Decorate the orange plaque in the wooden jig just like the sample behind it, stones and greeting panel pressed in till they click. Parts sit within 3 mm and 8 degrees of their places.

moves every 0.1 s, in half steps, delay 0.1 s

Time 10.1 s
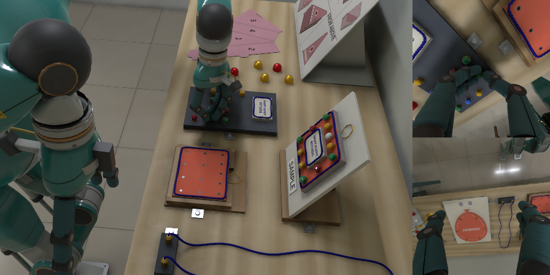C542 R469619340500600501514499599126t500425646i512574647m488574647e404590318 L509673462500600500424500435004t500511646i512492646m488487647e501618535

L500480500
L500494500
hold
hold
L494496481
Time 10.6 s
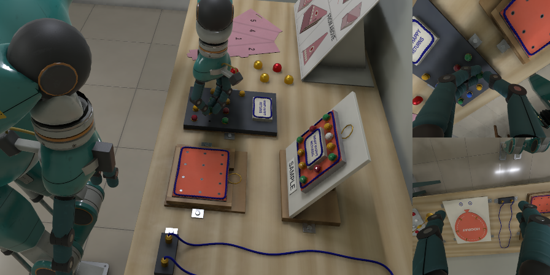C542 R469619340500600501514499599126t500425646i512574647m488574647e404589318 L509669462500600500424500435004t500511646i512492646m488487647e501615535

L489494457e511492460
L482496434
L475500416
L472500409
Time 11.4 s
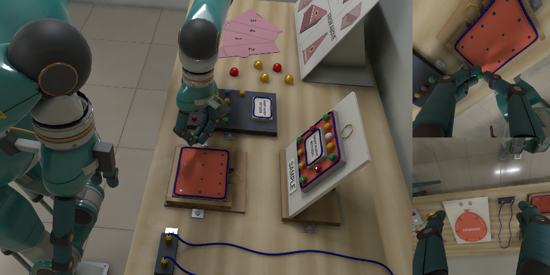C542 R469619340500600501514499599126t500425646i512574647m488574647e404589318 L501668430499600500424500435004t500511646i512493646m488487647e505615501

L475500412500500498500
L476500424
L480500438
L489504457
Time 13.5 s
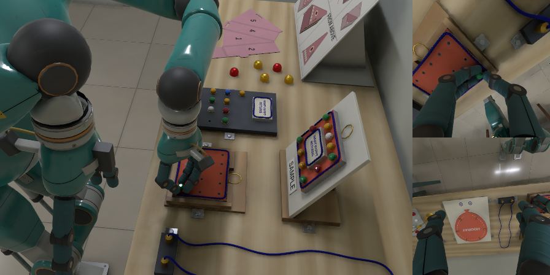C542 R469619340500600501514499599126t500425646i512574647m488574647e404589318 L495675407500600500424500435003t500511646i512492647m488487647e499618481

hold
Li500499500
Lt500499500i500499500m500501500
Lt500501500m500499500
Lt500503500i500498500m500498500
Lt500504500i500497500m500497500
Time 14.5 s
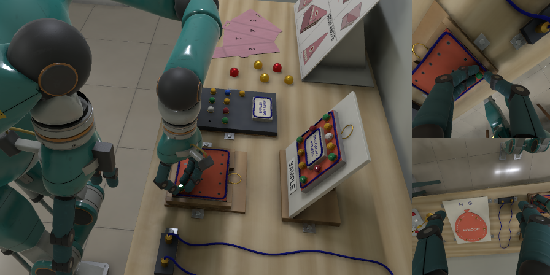C542 R469619340500600501514499599126t500425646i512574647m488574647e404589318 L495675407500600500424500435012t500514645i512487646m488482647e499618481

Lt500501500
L502498500
L502486500
L502474502498500502500
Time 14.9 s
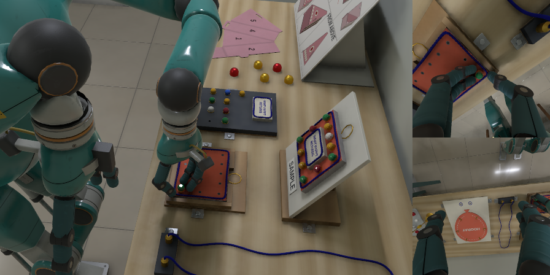C542 R469619340500600501514499599126t500425646i512574647m488574647e404589318 L495675407500600500424500435018t500519645i512484646m488483647e499617481

L516480516489500511500t500499500
L530494527482500520500
L525508521486500516500
L507518507
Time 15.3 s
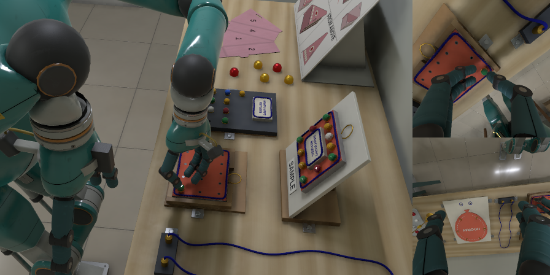C542 R469619340500600501514499599126t500425646i512574647m488574647e404589318 L499672410492599493424490436017t500518645i512483646m488483647e502619488

L498530498500500502500
L498538498
L502538502
Lt500504503
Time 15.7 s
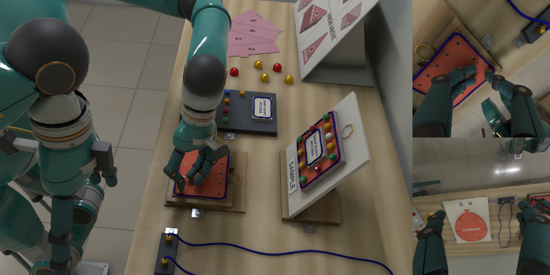C542 R468619341500600501514499599126t500425646i512574647m488574647e404589318 L499674410488599489424484436014t500514643i512483646m488483647e502622490

Lt500505504
Lt500505505
L504536503t500506505
L504542503t500507505
L504550503
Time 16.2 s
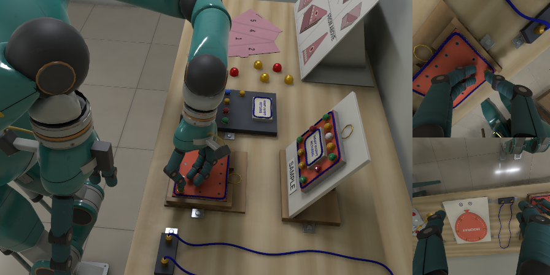C542 R468619341500600501514499599126t500425646i512574647m488574647e404589318 L499674410488599488424483437014t500514643i512483646m488483647e502622491

Lt500508505
L504550503t500509506
Lt500510506
Lt500510507
L504544503509500493500t500511507
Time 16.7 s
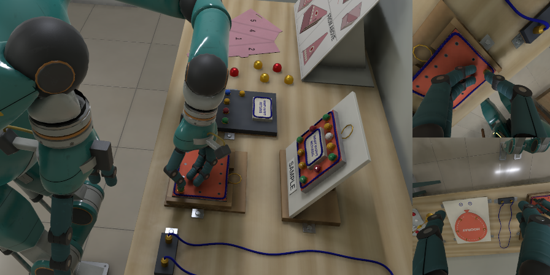C542 R468619341500600500514499599126t500425646i512574647m488574647e404589318 L499674410487598488424482437014t500514643i512483646m488483647e502622491

L502510502518498484500t500512507
L500480504525498475500
L496476519518500480500
L498484545t500499498
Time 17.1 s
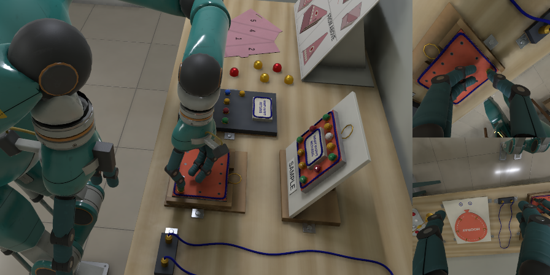C542 R469619340500600501514499599126t500425646i512574647m488574647e404589317 L499671411498600498424497436024t500525650i512483646m488483647e502616487

L501496576t500493496
L504500594t500493496
L504500600t500495497
L503502602
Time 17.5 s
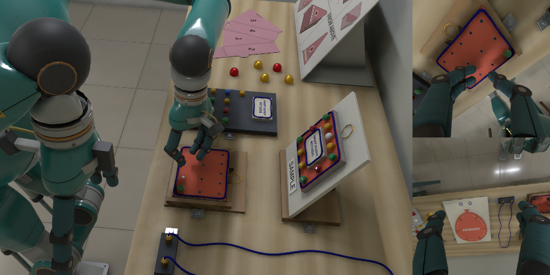C542 R469619340500600501514499599126t500425646i512574647m488574647e404589318 L500670426500600499424500436019t500520647i512483646m488483647e504616500

L503500602
L503500602
L503502602
L502502600
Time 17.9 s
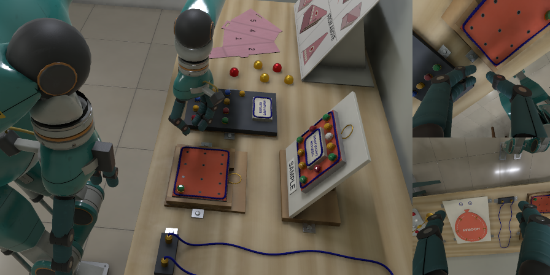C542 R469619340500600501514499599126t500425646i512574647m488574647e404589318 L500669448500600499424500435017t500517645i512483646m488483647e504616523

L503500586
L503502570
L500510548
L499518528
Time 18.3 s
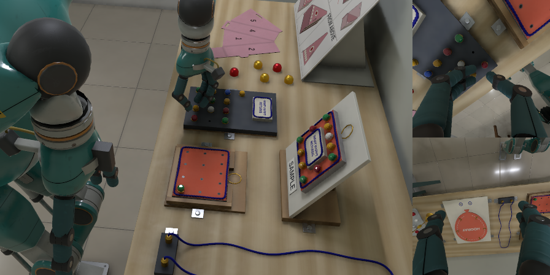C542 R469619340500600501514499599126t500425646i512574647m488574647e404589318 L500670468500600499424500435017t500517645i512483646m488483647e499615542

L501524512
L500526504
L500522500
L500516498
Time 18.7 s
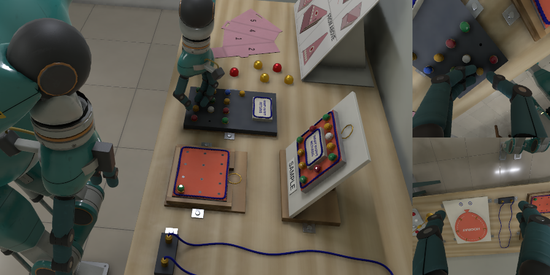C542 R469619340500600501514499599126t500425646i512574647m488574647e404589318 L500675472500600500424500436017t500517645i512483646m488483647e497618546

L500508500
L500504500
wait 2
Lt500496500i500504500m500504500
hold
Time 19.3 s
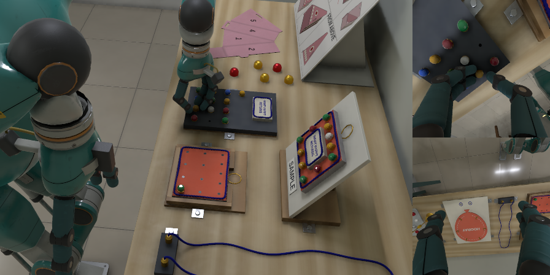C542 R469619340500600501514499599126t500425646i512574647m488574647e404589318 L500676472500600500424500436016t500517645i512484646m488484646e497618546

Lt500495500i500505500m500504500
Lt500495500i500505500m500504500
Li500505500m500504500
Lt500495500i500505500m500504500
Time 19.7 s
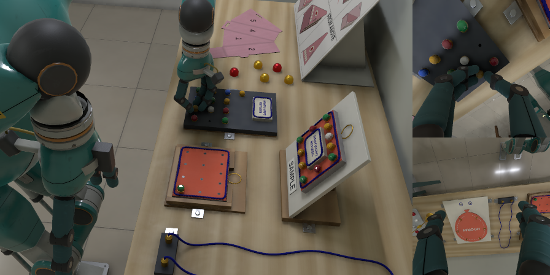C542 R469619340500600501514499599126t500425646i512574647m488574647e404589318 L500676471500600500424500436007t500512646i512489647m488488647e497618546

Lt500499500i500501500m500501500
Lt500498499i500501499
Lm500501499
hold
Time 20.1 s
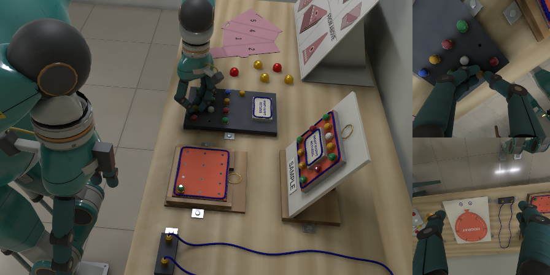C542 R469619340500600501514499599126t500425646i512574647m488574647e404589318 L500676471500600500424500436006t500512646i512489647m488489647e497618546

hold
hold
L500498502e500492500
L500494502e500488502
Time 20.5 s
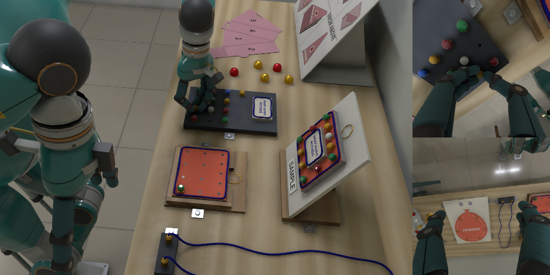C542 R469619340500600501514499599126t500425646i512574647m488574647e404589318 L500676472500600500424500436006t500512645i512489646m488489646e497618546

L502486500
L500478500
L500470500
L500470500
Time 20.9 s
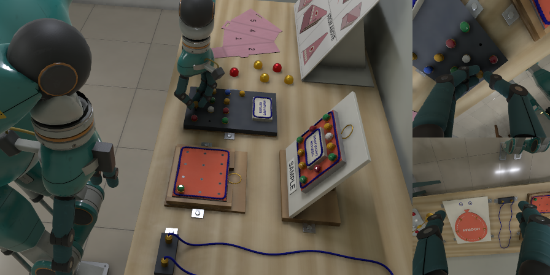C542 R469619340500600501514499599126t500425646i512574647m488574647e404589318 L500672472500600500424500435006t500512645i512489646m488489646e497616546

L500482500
L500494500
hold
hold
L498500480
